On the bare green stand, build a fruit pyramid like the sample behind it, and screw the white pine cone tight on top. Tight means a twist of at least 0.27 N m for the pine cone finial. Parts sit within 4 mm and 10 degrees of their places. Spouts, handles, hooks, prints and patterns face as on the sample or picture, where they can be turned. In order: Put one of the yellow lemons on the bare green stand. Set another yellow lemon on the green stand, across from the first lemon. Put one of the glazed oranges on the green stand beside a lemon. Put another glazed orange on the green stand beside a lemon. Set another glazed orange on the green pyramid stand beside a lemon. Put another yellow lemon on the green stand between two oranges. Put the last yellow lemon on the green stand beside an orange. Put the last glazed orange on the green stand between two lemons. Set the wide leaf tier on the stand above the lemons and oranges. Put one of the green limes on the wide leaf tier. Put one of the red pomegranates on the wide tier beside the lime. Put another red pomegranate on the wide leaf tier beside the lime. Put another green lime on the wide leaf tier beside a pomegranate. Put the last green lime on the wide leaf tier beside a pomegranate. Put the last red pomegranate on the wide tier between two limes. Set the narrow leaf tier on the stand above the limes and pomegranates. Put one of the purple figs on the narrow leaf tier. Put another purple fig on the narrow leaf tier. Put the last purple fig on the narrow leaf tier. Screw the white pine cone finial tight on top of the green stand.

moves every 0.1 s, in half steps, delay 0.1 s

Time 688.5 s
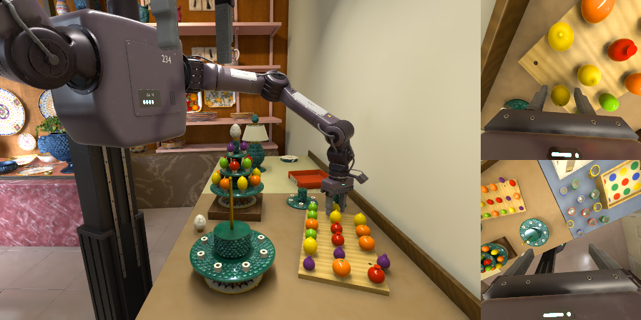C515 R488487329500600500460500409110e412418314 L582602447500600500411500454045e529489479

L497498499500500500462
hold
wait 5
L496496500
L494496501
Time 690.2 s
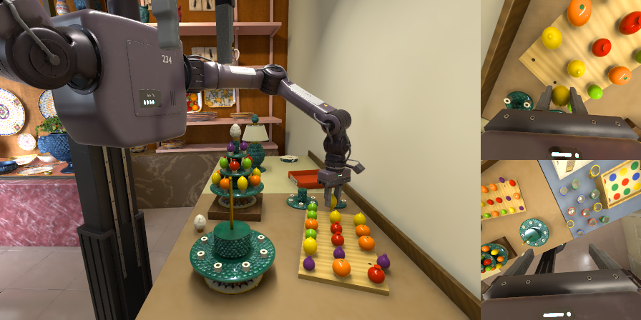C515 R488487329500600500460500409110e412418314 L576591445500600500410500456034e528483484

L409446462500510500500
L408454460501510502500
L407460459501510502500
L405466455498510501500
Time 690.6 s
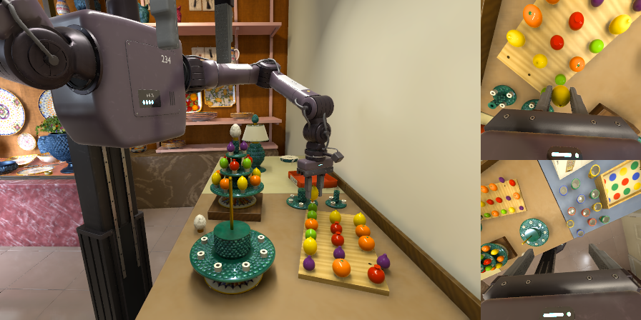C515 R488487329500600500460500409110e412418314 L557580436501600500407501463034e524477493

L402472455498512501500e502490492
L402478455500512500500e508488483
L401484453501512502500e514492473
L401490450501512502500e519498458
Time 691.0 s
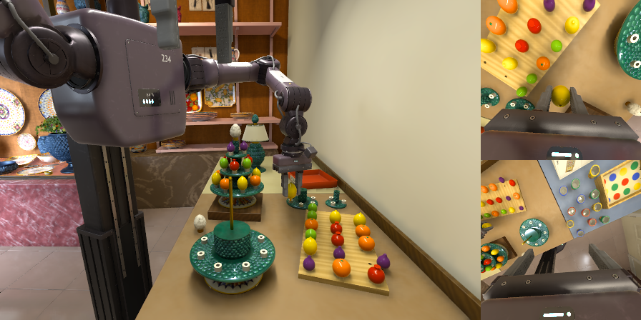C515 R488487329500600500460500409110e412418314 L536575426501600500404501472034e524474493

L403492449500512500500e521500450
L403494449500512500500
L401498450500512500500
L402498448498512501500
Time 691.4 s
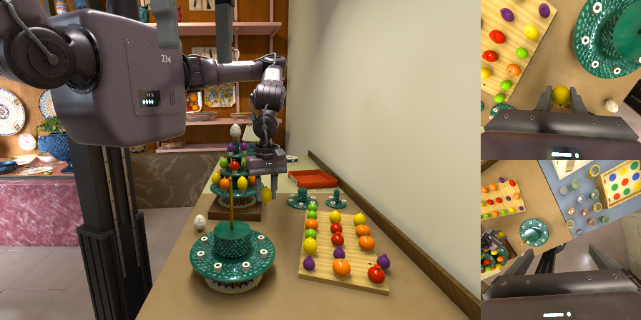C515 R488487329500600500460500409110e412418314 L514573415501600500402501481034e529474482

L402498448498512501500e516504408
L403494449501512502500
L408490453501512502500e502496396
L425488462500510500500e495482412
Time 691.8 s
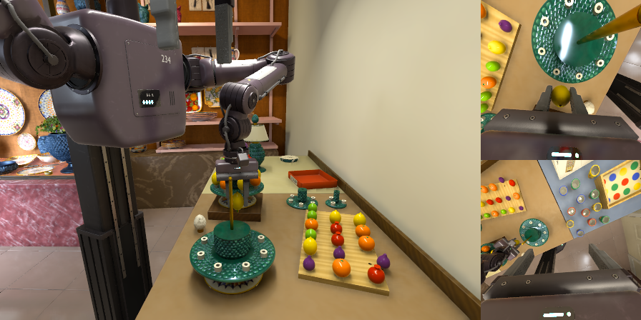C515 R488487329500600500460500409110e412418314 L493573404500600500401500490034e532475461

L447488474500508500500e491480433
L472492489
L490498499
L499502506498500501500
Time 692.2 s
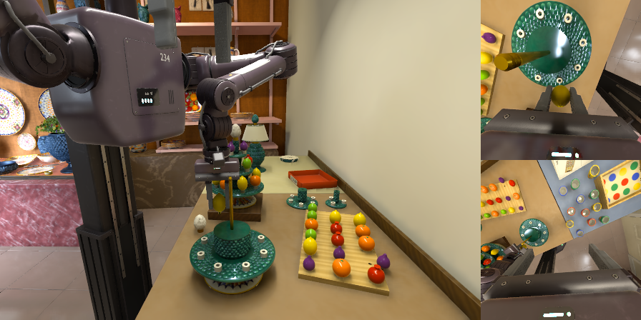C515 R487487328500600500460500409110e412417314 L483571398500600501400500494034e531472446

hold
hold
L498498501
hold
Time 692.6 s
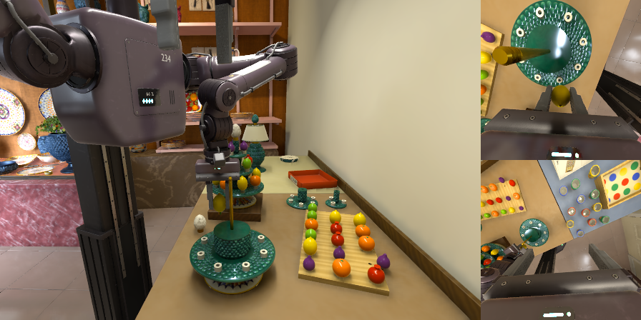C515 R488487329500600500460500409110e412417314 L484571399500600500400500494034e531473446

L500508500
L503526501
L502538503
L502544503
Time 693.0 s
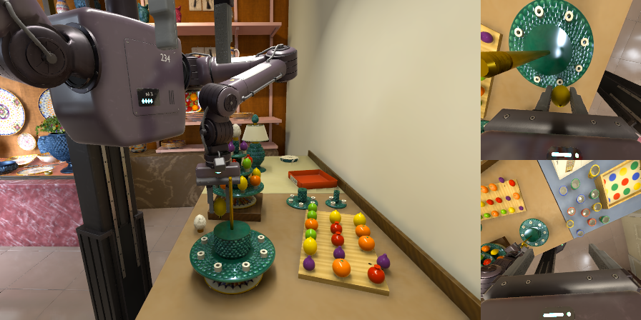C515 R488487328500600500460500409110e412417314 L484575398500600500400500494034e531474446

L499540503
L498528501
L498520501
L498518501
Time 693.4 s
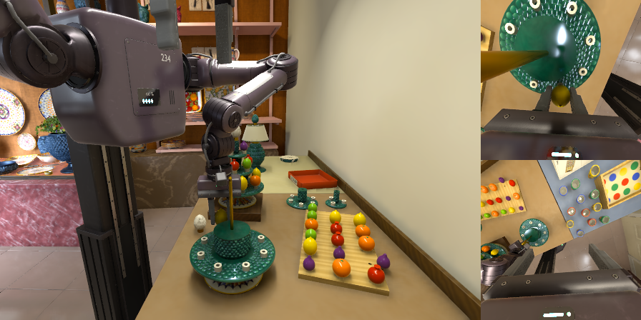C515 R488487329500600500460500409110e412417314 L485583398500600500400500495034e531480445

L497514502
hold
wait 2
L498500501500500500511
hold
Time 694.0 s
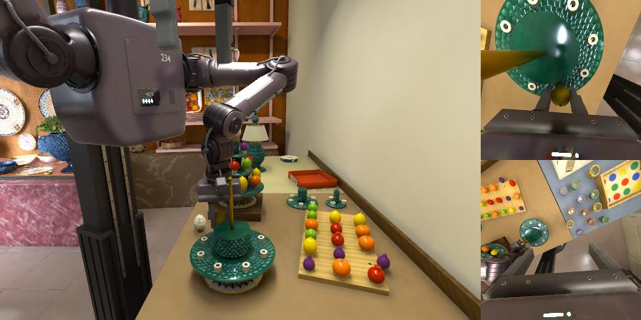C515 R488487329500600500460500409110e412417314 L484585399500600500400500495034e531482445

hold
hold
hold
hold
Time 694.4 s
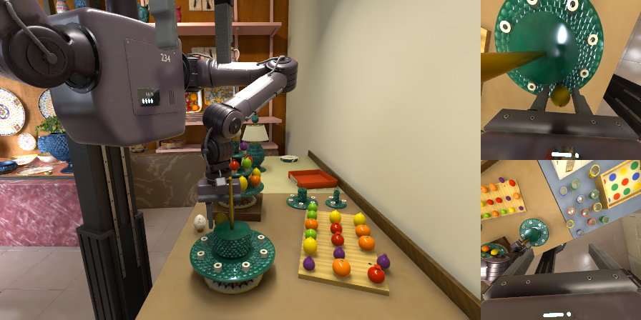C515 R488487328500600500460500409110e412418314 L484585398500600500400500495045e531482444

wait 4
L500500504
hold
hold
hold
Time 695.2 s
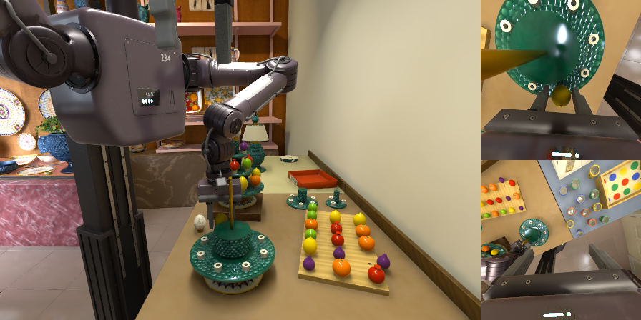C515 R488487328500600500460500409110e412417314 L485585399500600500400500495045e531482445

L498476501e502478499
L502452503
L520440509500502500500
L543440516500506500500
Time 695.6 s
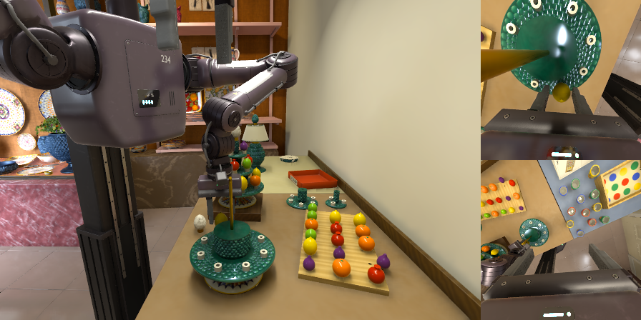C515 R488487328500600500460500409110e412418314 L485580399500600500400500495045e531478446

L569452524500508500500
L584466530500508500500
L594480534500508500500
L595490536500508500510e492482578
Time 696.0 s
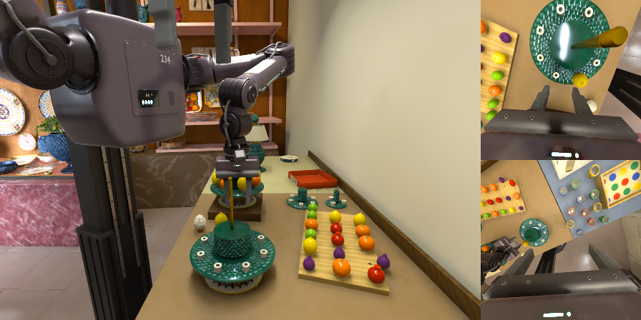C515 R487487328500600500460500409110e412418314 L496570402500600500400500499045e531470461

L595498536500508500500e488486561
L594504534499508498500
L593510537501508497500
L591514538502508499500
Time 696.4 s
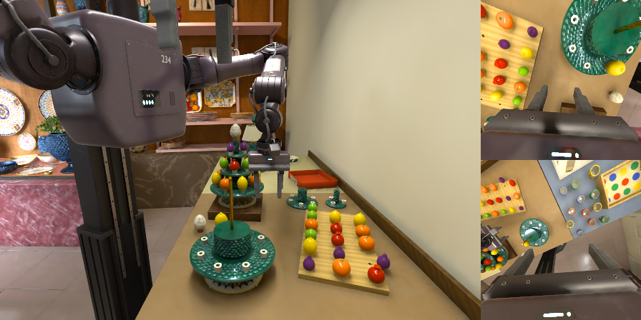C515 R488487329500600500460500409110e412418314 L520569411500600500400500506055e529467477

L590518536500508500500
L590522536499508498500
L590526536499508498500e500504500
L590528536500508500500e504506491
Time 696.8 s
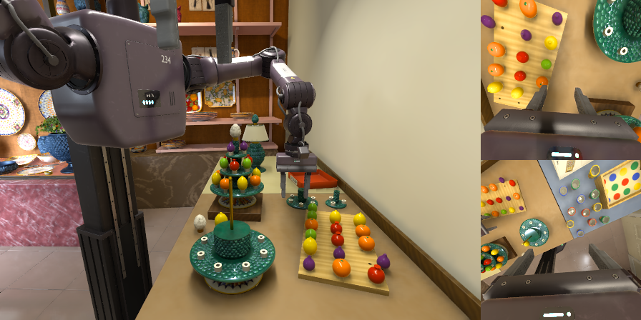C515 R488487329500600500460500409110e412418314 L538572418500600500401500511055e528469483

L589530534502508499500e506524491
L585534535501506497500e507534489
L584534533499506498500e508530483
L582532530500508500500
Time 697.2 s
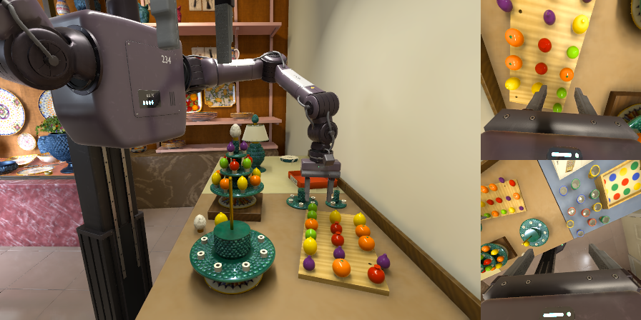C515 R488487329500600500460500409110e412418315 L561581427500600500402500518055e528473482

L565524521
L543516513501504497500e506530480
L520506506
hold
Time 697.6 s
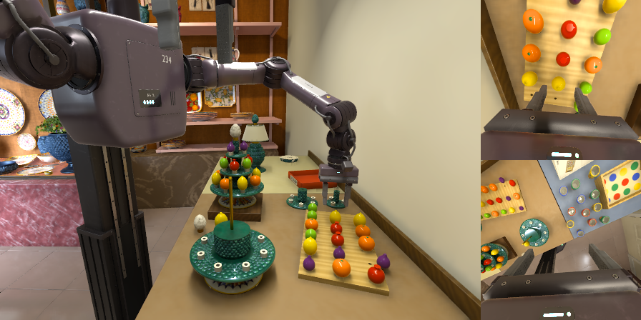C515 R488487329500600500460500409110e412418314 L576586431500600500402500522055e530478477

hold
L497498499
hold
L497502499
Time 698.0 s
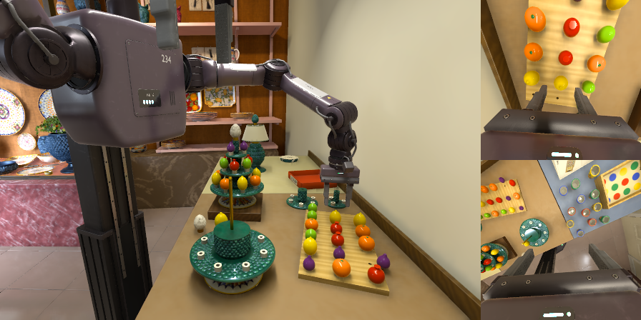C515 R488487329500600500460500409110e412418314 L577587432500600500403500522055e530479477

L497514499
L498530501
L497546502
L496556500
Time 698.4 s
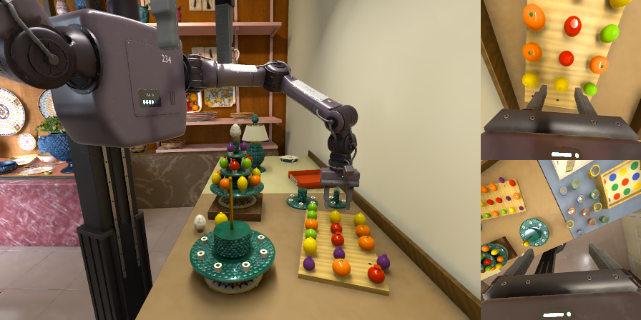C515 R488487329500600500460500409110e412418314 L577590432500600500402500522055e530481476

L497550499
L497532499
L497514499
hold
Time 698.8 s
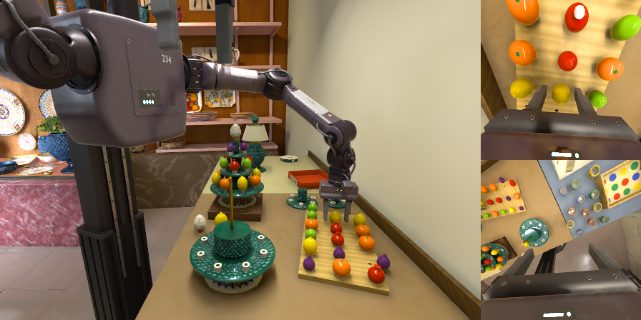C515 R488487329500600500460500409110e412418314 L577601432500600500403500522055e531488473

L497498502
L497498502500500500460
L498498501500500500460
L497498499500500500460
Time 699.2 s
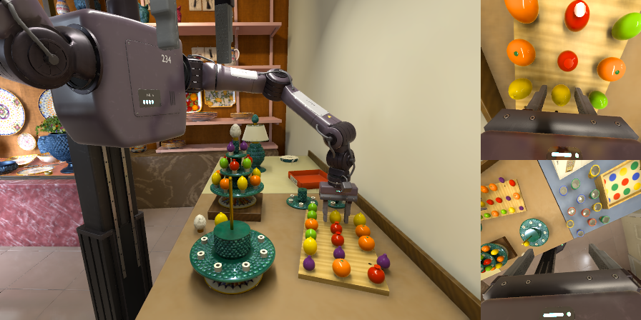C515 R488487329500600500460500409110e412418314 L577602432500600500403500522055e531488473

hold
hold
L498498501500500500461
hold
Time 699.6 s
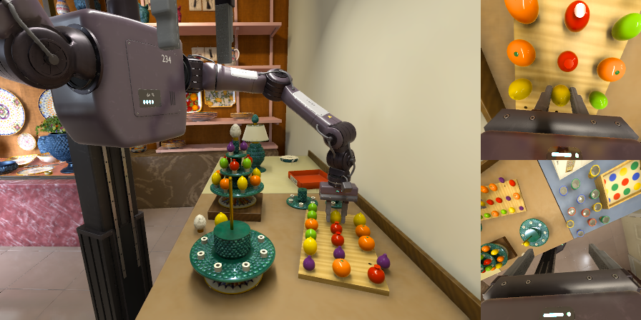C515 R488487329500600500460500409110e412418314 L577602432500600500403500522034e531488472

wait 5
L497498499
hold
hold
L497472499
L492446495
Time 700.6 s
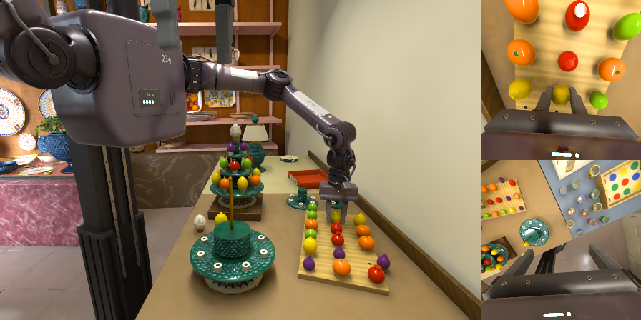C515 R488487329500600500460500409110e412418314 L577601432500600500403500522033e531488472

L479430480e504460510
L462428460e498458501
L448436443500502500500
L438448430
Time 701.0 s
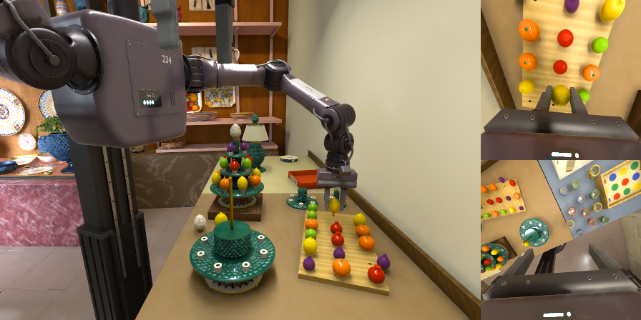C515 R488487329500600500460500409110e412418314 L572586425501600500403501522033e530480476

L432460424501502502500
L430466421501502502500
L430470421500502500500e506488456
L429472422500502500500e506488452
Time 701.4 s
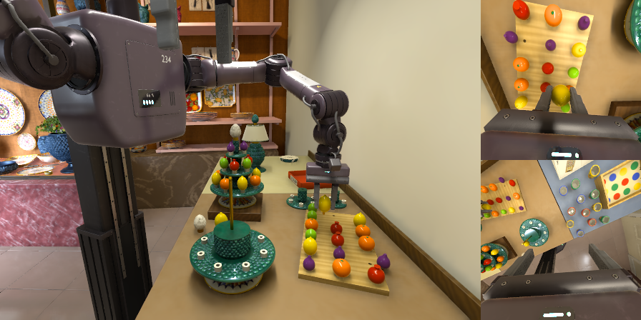C515 R488487329500600500460500409110e412418314 L557578409500600500403500524033e531476472

L425474424500502500500e504494446
L425476424500502500500e503498444
L426480426500502500500e500496439
L424482427499502503500
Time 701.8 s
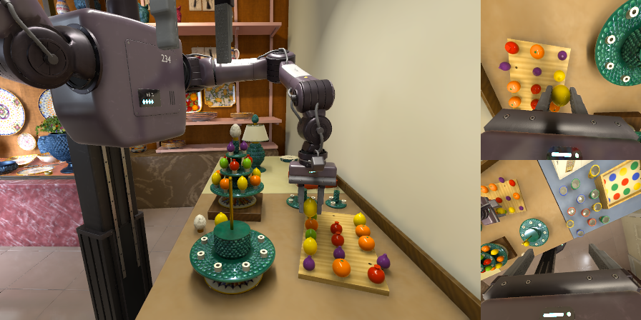C515 R488487329500600500460500409110e412418314 L541573391501600500403501525033e532474461

L422482426498504501500e492490430
L421484429e486482420
L419488433500502500500e483488423
L415494437e481502427
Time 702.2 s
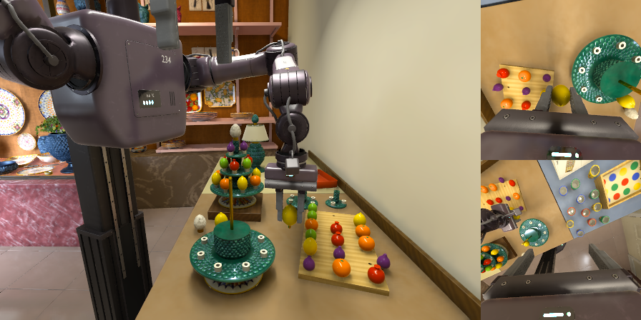C515 R488487329500600500460500409110e412418314 L524569375500600500404500527033e530472445

L410500445e477508428
L411504454500502500500e471494431
L426510471e476496446
L448510488e486504469
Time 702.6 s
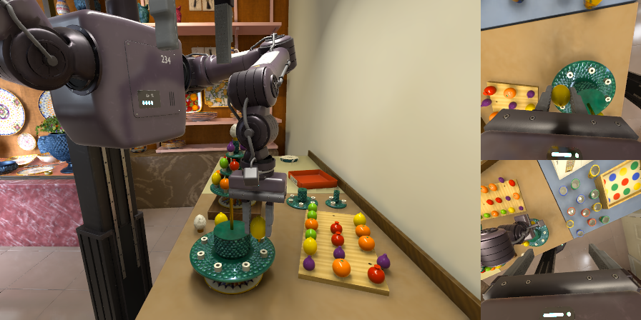C515 R488487328500600500460500409110e412418314 L505570363500600501404500529033e525471429

L473506498498500501500
L492502502
hold
hold
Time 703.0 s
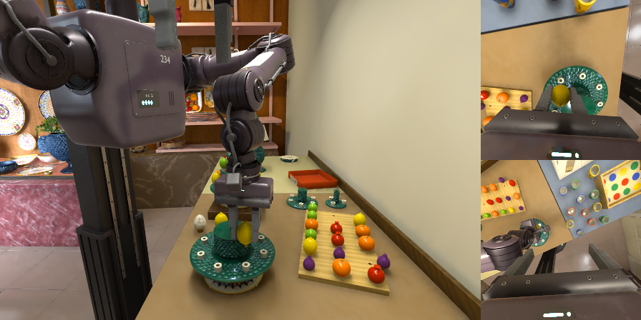C515 R488487329500600500460500409110e412418315 L500571362500600500404500529033e523472425

hold
hold
L497516502
L498534504
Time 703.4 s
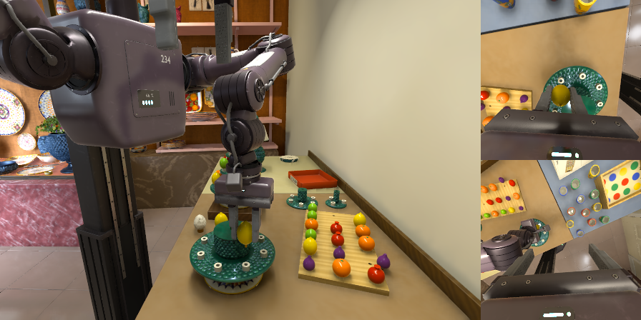C515 R488487328500600500460500409110e412418314 L500571362500600500404500529033e523472425

L499544503
L502544503
L499534503
L498522504
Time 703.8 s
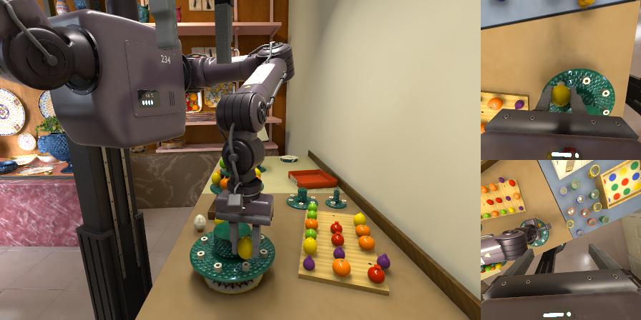C515 R488487328500600500460500409110e412418314 L500580362500600500404500529033e523477424

L499516503
L499516503
L498510501
hold
